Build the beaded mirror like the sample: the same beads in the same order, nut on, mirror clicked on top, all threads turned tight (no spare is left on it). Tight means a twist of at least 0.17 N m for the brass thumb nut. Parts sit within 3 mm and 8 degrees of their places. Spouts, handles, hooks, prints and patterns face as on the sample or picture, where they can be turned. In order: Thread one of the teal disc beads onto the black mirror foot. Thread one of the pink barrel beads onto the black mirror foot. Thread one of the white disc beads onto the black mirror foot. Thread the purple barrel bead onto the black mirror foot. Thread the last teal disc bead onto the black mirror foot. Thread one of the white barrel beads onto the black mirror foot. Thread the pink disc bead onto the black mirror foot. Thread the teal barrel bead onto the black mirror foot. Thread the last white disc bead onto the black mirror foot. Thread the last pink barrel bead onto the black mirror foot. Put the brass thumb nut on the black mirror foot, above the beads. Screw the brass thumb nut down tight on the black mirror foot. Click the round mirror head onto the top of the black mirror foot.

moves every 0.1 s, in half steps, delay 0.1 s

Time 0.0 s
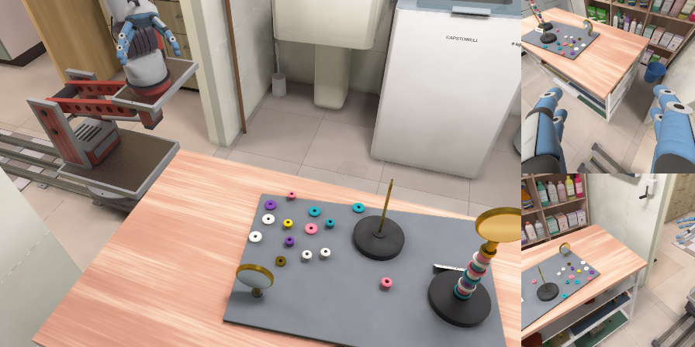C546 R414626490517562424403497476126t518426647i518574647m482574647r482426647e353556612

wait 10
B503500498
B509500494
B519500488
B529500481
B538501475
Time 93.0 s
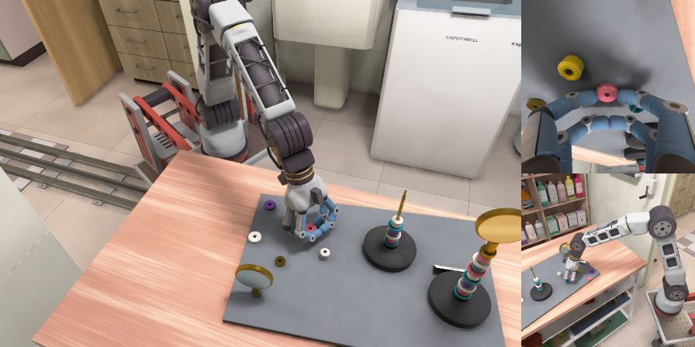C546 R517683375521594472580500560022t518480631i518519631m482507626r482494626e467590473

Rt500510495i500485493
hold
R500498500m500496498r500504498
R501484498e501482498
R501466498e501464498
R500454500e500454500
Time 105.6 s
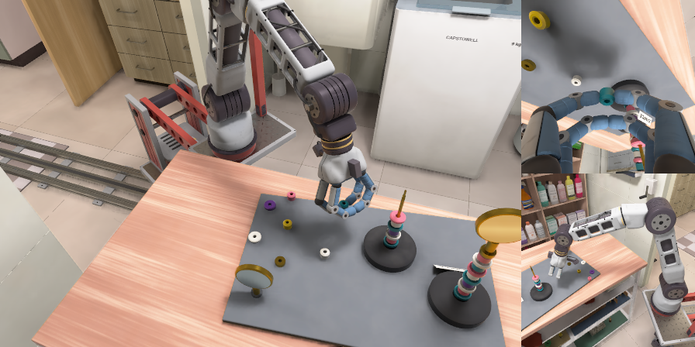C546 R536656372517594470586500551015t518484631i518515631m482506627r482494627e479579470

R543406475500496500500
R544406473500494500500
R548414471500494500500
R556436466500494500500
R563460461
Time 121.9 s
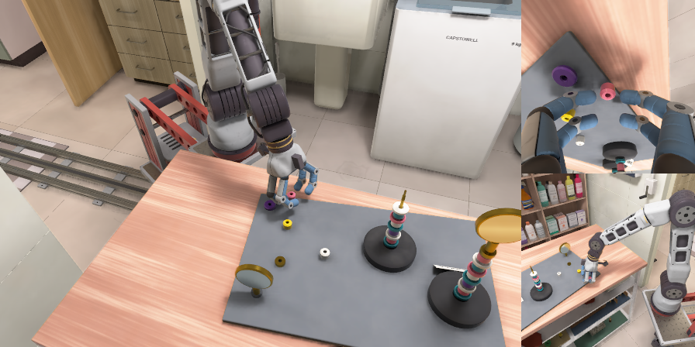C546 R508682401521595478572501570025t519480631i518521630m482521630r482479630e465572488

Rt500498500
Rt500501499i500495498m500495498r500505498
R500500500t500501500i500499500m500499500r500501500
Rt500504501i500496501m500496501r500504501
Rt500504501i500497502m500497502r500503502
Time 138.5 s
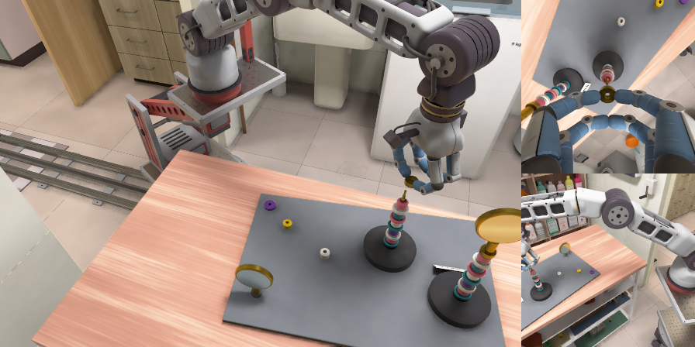C546 R562631366500600500462500593016t518483632i518516632m482506628r482494628e506569441

hold
hold
hold
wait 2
R491508499
R483516497
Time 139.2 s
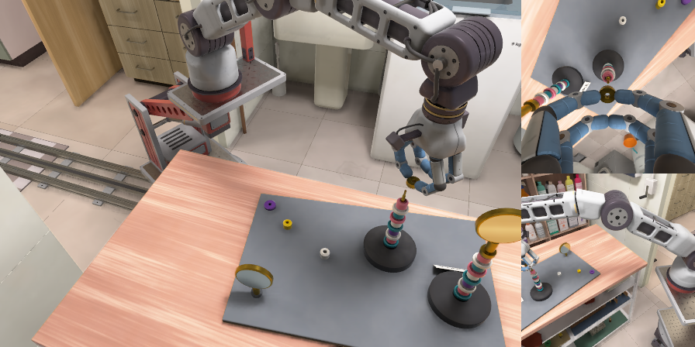C546 R562631366500600500462499593016t518483632i518516632m482506628r482494628e505569441

R484520495
R492522498
R498526499
R498526499
R500524500
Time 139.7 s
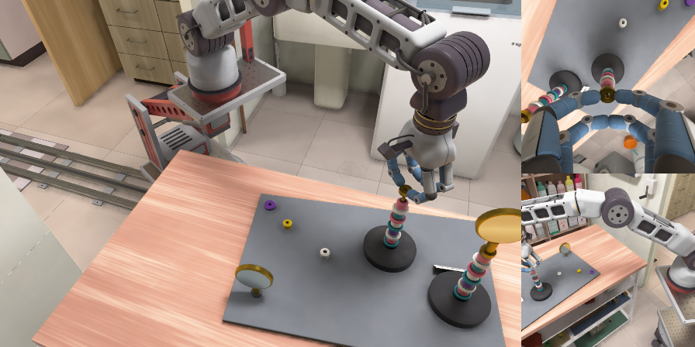C546 R560637365500600501462499593016t518483632i518516632m482506628r482494628e504568440

R500520500
hold
R500504500
hold
hold
R500502496500528500500
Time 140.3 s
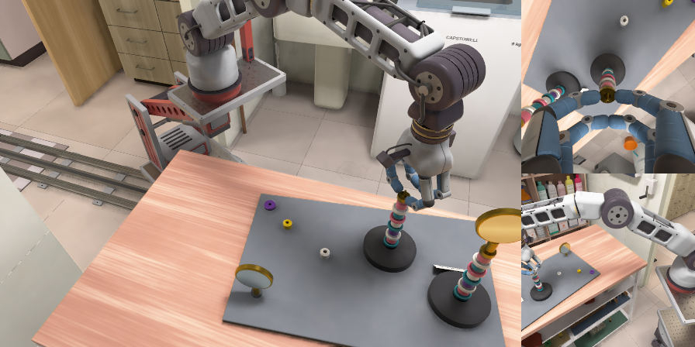C546 R560640365500600500462499593017t518483632i518516631m482506628r482494628e504568440

R501502491500558500500
R500504488500584500500i500485492m500494497
R498502485501602498500t500509495
R496504484503612499500m500495497r500505497
R490504485503614499500
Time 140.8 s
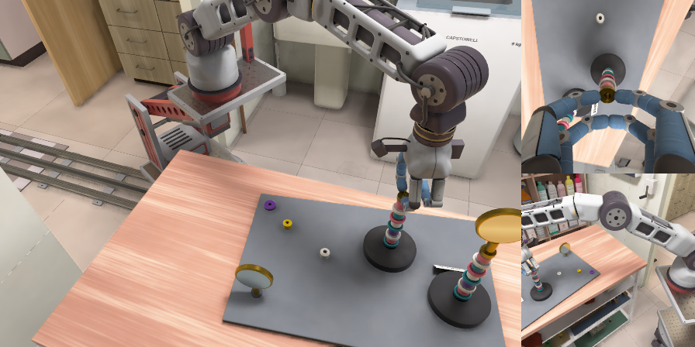C546 R560640362500600500527500596017t518483632i518516632m482506628r482494628e505572438

R489502487500614500500
R486502489500614500500
R484502492503616499500
R483502494503614499500
R482502499502614501500
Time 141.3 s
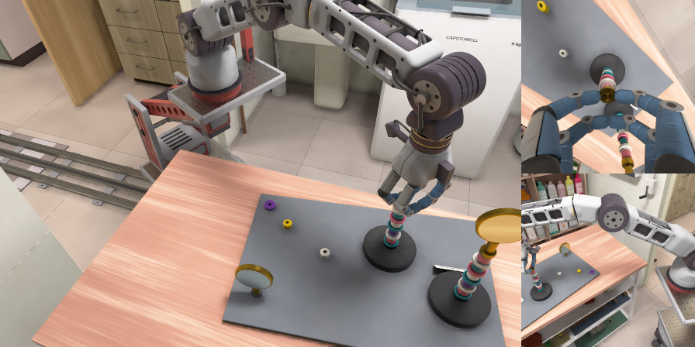C546 R557640359500600500597500526017t518483631i518516632m482506628r482494628e503573436

R482502503500614500500
R482502506500612500500
R483502508500612500500
R487502511500614500500
R489502514501614498500
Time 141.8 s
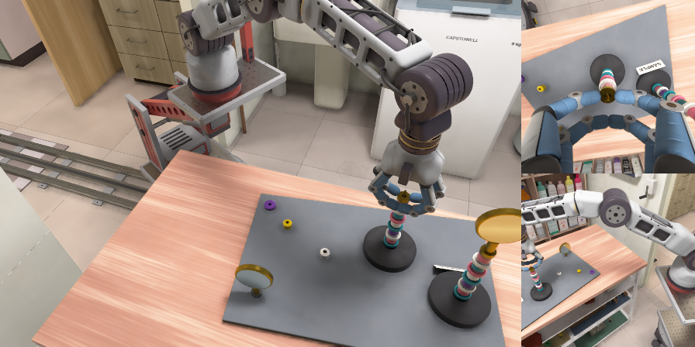C546 R553640360500600500573500431017t518483631i518516632m482506628r482494628e501568438

R491502515503612499500
R495500516502612501500
R499500518502614501500
R503502518500614500500
R505502515500612500500
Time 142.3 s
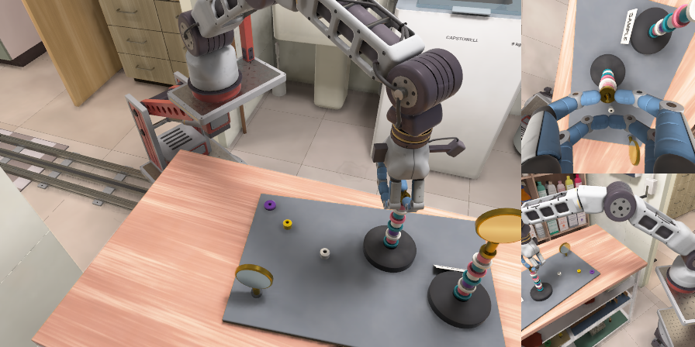C546 R551640364500600500478500402017t518483632i518516632m482506628r482494628e499563441

R508502514500612500500
R512502512503614499500
R515502509503614499500
R516502508502614501500
R517502503500614500500
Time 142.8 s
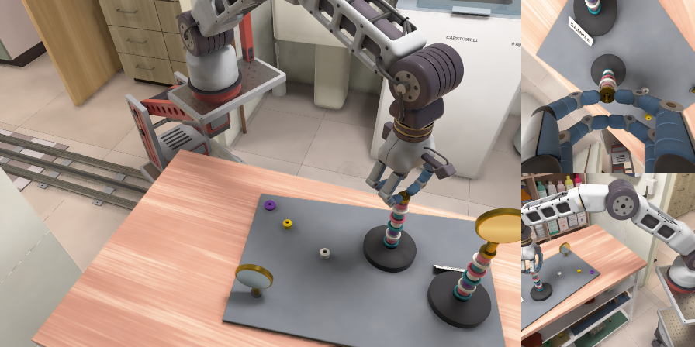C546 R554641367500600500405500468016t518483632i518516631m482506628r482494628e501562443

R517502499500612500500
R516502496503610499500t500507496i500489495m500496498r500504498
R513502494503596499500t500502499i500496499m500499500r500501500
R509502494500574500500t500499500i500500501m500501500r500499500
R505502496500542500500i500501500
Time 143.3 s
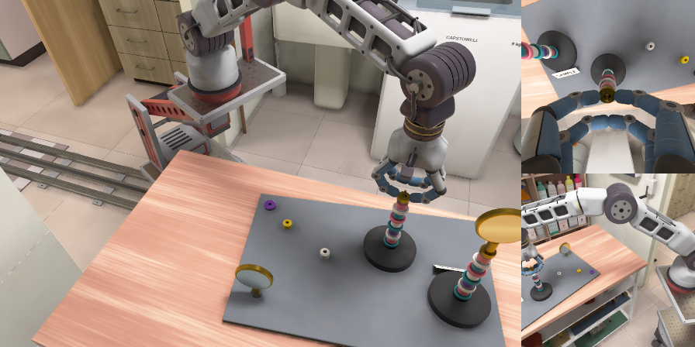C546 R558640367500600500418500557017t518483632i518516632m482507628r482494628e503565442

Rt500499500i500502500
Rt500498500m500501500r500499500
Rt500496500i500504500m500503500r500497500
Rt500493500i500506500m500509501r500491501
R499500502500488500500i500507499m500513501r500486501
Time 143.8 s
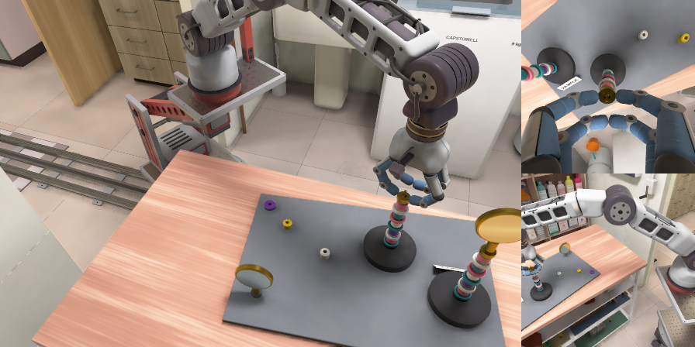C546 R558641366500600500426500567023t518479631i518519632m482509628r482491628e503565442

R496500502500462500500t500498499i500504499m500512501r500488501
R492498505500432500500t500501499i500501499m500508501r500492501
R487498506500408500500m500504501
R484500504498392499500t500501500
R483500501498386499500
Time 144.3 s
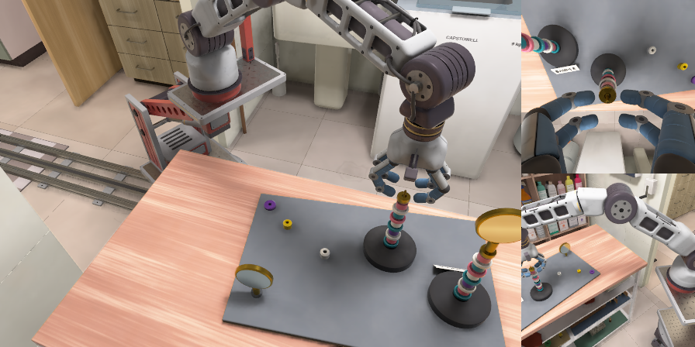C546 R556641368500600501402500519031t518477630i518523631m482522630r482478630e502563443

R483500497497386501500
R484500495499388502500
R485500491500386500500
R487500487500386500500
R490500485498386499500
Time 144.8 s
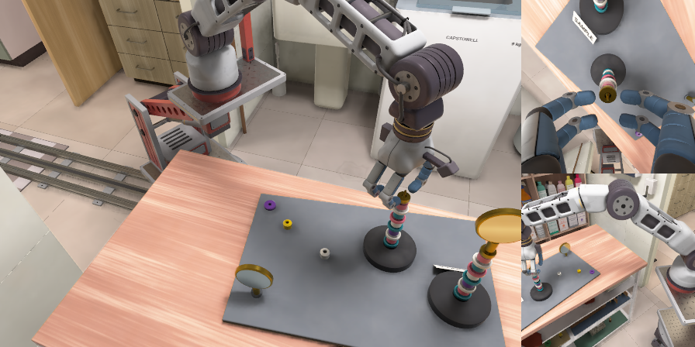C546 R552641366500600500434500425030t518477631i518523630m482523630r482477630e500562442

R495502485498386499500
R496500484499386502500
R500500481499386502500
R504500482500386500500
R508502484500386500500
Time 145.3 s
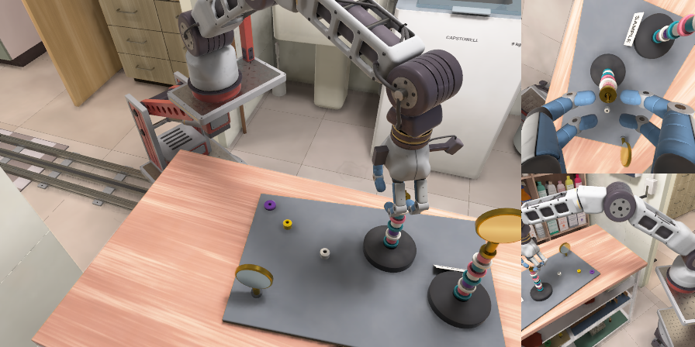C546 R551641362499600500530501405030t518477631i518523630m482523630r482477630e500566439

R511500486498386499500
R513500489498386499500
R516500493498386499500
R516500496499386502500
R517500499499388502500
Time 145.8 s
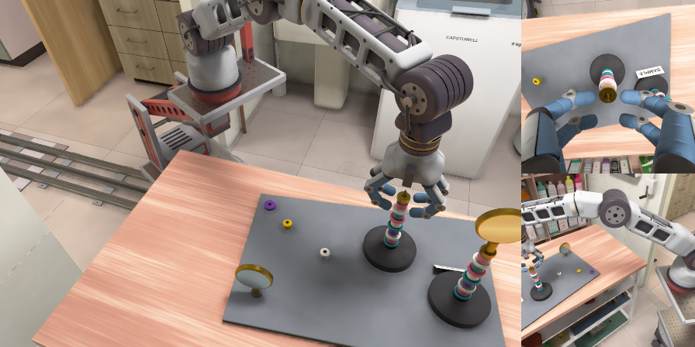C546 R555641359500600500597500477030t518477631i518523630m482523630r482477630e503572437

R518500501500388500500
R517500506500386500500
R515502509498386499500
R514500511498386499500
R511498513498386499500
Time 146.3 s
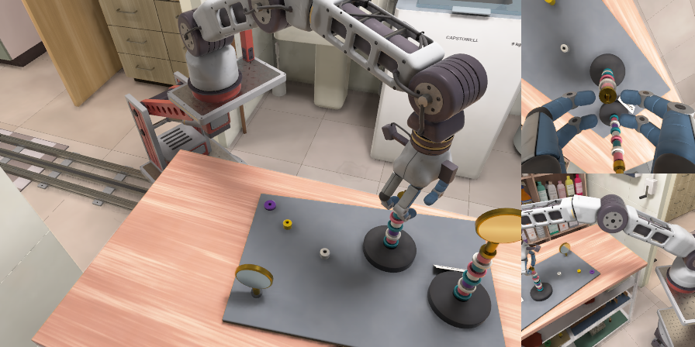C546 R559641360500600500570500571030t518477631i518523630m482523630r482477630e505573437

R507502516499386502500
R503498518499386502500
R501500517500394500500t500504500i500497500m500497500r500502500
R499498513498412499500t500507500i500494500m500494500r500506500
R498500508500438500500t500510500i500491500m500491500r500509500
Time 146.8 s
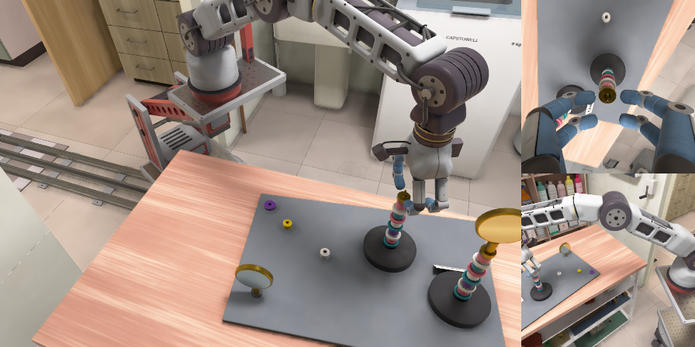C546 R560641364500600500478500598027t518479631i518522630m482522630r482478630e505569440

R500500504500470500500t500503500i500495500m500496500r500505500
Rt500499499i500498499m500498499r500501499
Rt500500498i500497497m500499498r500501498
Rt500503498i500495497m500496498r500503498
R501500498500512500500i500495498
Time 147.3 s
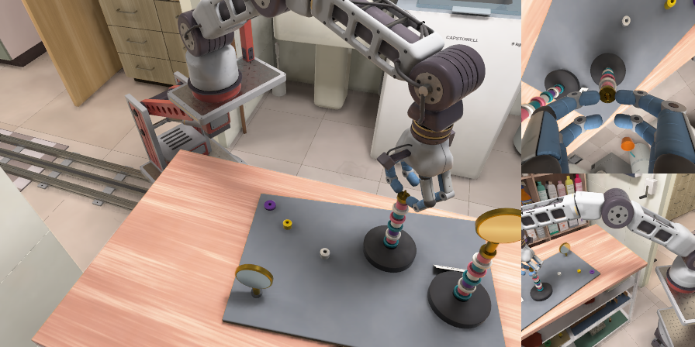C546 R560641365500600500459500591018t518482630i518517630m482515629r482484629e504568440

R501500494500538500500t500504499i500494498m500496499r500504499
R502500489500568500500t500505498i500493498m500496499r500504499
R500500484500594500500t500506498i500492497m500496499r500504499
R499502483503608499500t500507497i500490496m500496499r500504499
R494502482503612499500t500508497i500489495m500496499r500504499
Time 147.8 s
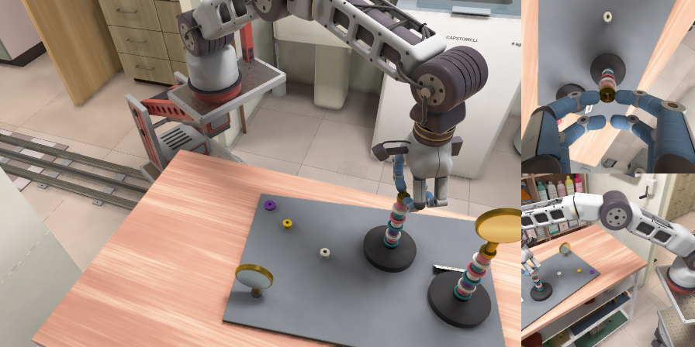C546 R560641363500600500513500599017t518483631i518517630m482509627r482490627e505572438

R490502485500614500500t500509496i500488495m500496499r500504499
R487502487500614500500
R485502491502614501500
R484504492503614499500
R482504496501614498500
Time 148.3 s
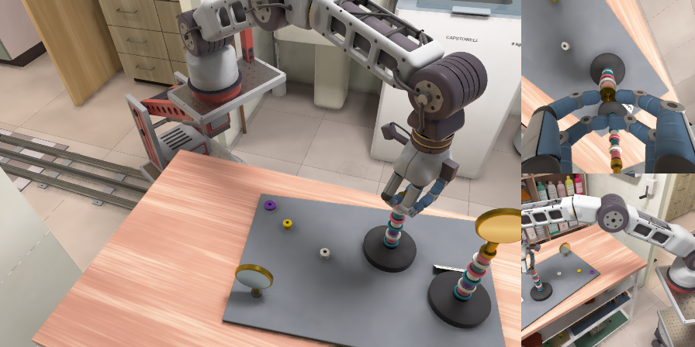C546 R557640359499600500592500540017t518484631i518517631m482506627r482493627e504574436

R481504500500614500500
R482504503502614501500
R484504507502614501500
R485502510500614500500
R487502513500614500500i500487493
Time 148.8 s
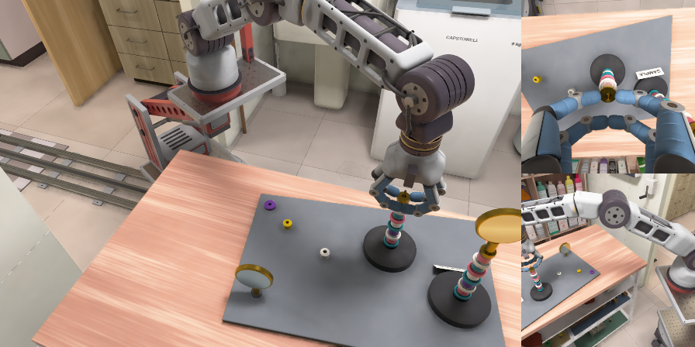C546 R553641359500600500581501442017t518484631i518517631m482506627r482493627e501569438

R491504515500614500500
R494502517502614501500
R497502517502614501500
R501502517500614500500
R504502516500614500500
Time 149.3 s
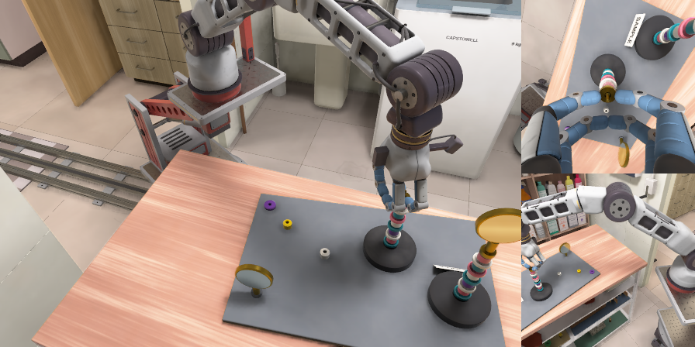C546 R551641364499600500492500400017t518484631i518517631m482506627r482493627e499563441

R508504517501614498500
R511502513503614499500
R514502511502614501500
R516502508502614501500
R517504506500614500500
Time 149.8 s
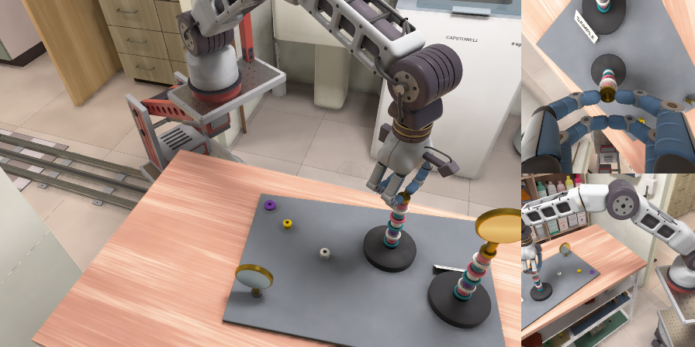C546 R554641367500600500410500456017t518484631i518517631m482506627r482493627e501562443

R518504501500614500500
R518504497503614499500
R515504495503606499500t500505498i500493497m500499500
R513504494502588501500t500501500i500499500m500499500r500501500
R508504495502562501500t500499500i500501500m500501500r500499500
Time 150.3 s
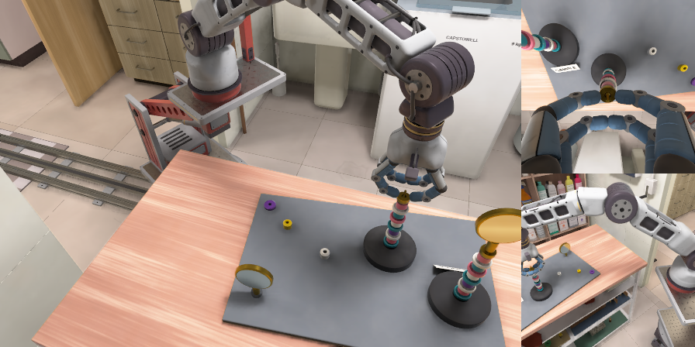C546 R558641367500600500414500551017t518484631i518517631m482506627r482493627e503565442

R504504498500530500500
Rt500498500i500502500m500502500r500498500
Ri500502500
Rt500494500i500505500m500505500r500495500
Rt500492500i500507500m500512502r500489502
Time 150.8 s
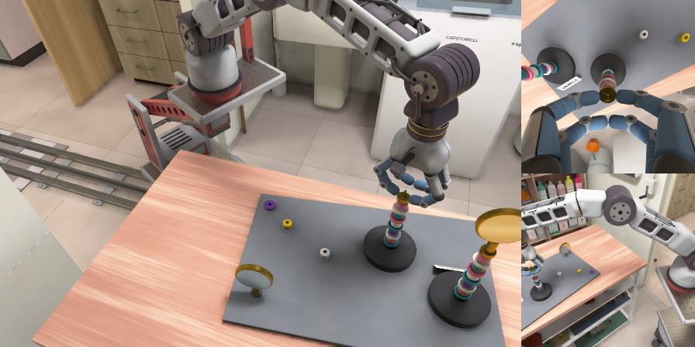C546 R559641367499600500426500567021t518482631i518519631m482508627r482491627e504566442

Rt500494500m500513503r500488503
R500498500500498500500t500499500i500502500
R497498501500476500500r500495502
R493500503500448500500t500502500i500499500m500503501
R489500507500418500500
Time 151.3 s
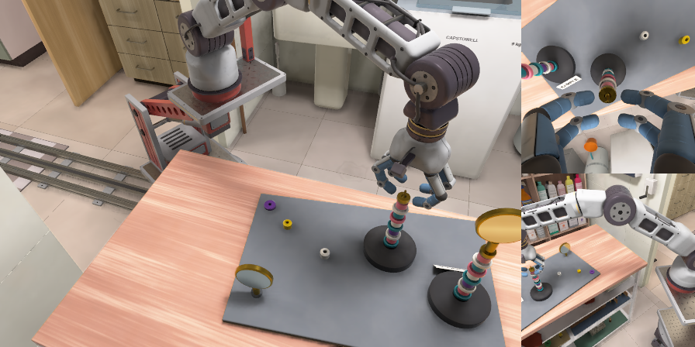C546 R558641367499600500418500558032t518476631i518524631m482522630r482478630e503565442

R484500507500398500500r500499500
R482500503500388500500
R482500499498386499500
R483500494498386499500
R484500492500386500500
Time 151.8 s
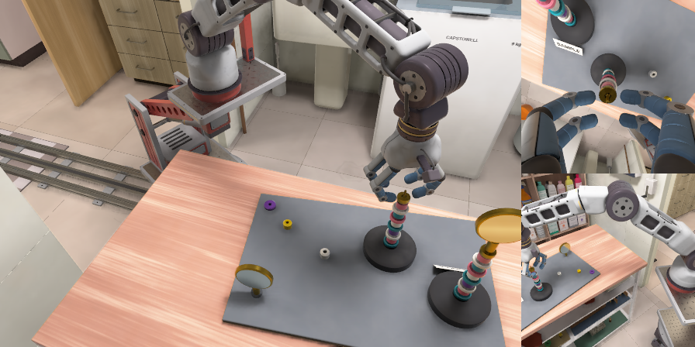C546 R554641368500600500405500468030t518477631i518523631m482523631r482477631e500561443

R486502489499386502500
R489500487497386501500
R493500484500386500500
R496500484500386500500
R499500483500386500500
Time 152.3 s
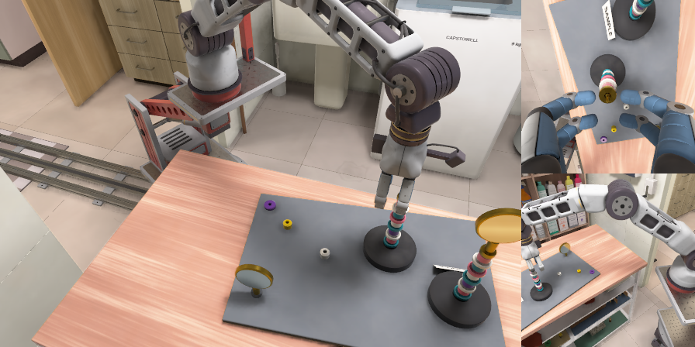C546 R551641364500600501479500402030t518477631i518523631m482523631r482477631e500564441

R501498482498386499500
R506502483498386499500
R508500486497388501500
R510500487499388502500
R513500489500386500500
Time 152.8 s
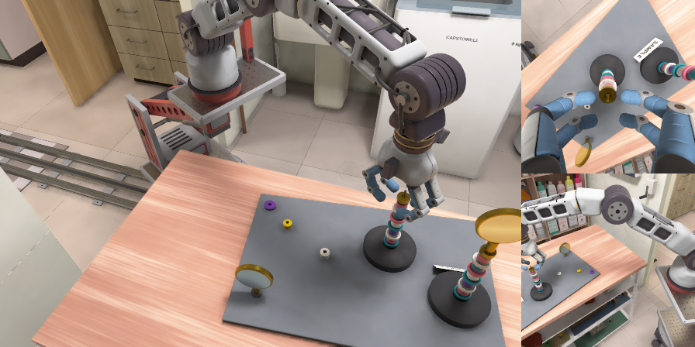C546 R553641360500600500573500432030t518477631i518523631m482523631r482477631e501569438

R517502492500386500500
R518500497498386499500
R519500500497386501500
R516500505497386501500
R516502508500386500500
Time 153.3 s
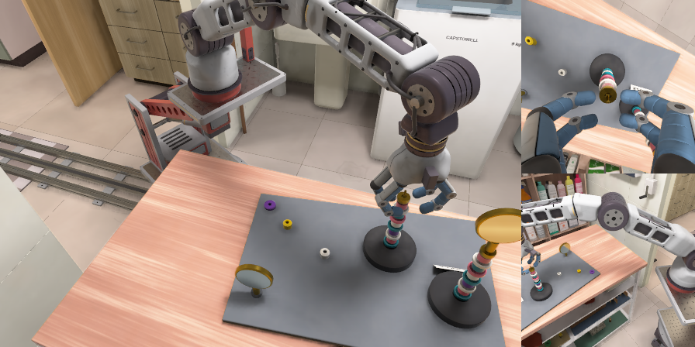C546 R557641359500600500596500528030t518477631i518523631m482523631r482477631e504573437

R514500511500386500500
R513500513500386500500
R510498515497386501500
R504500516497386501500
R503498518500388500500t500502500i500498500m500498500r500501500
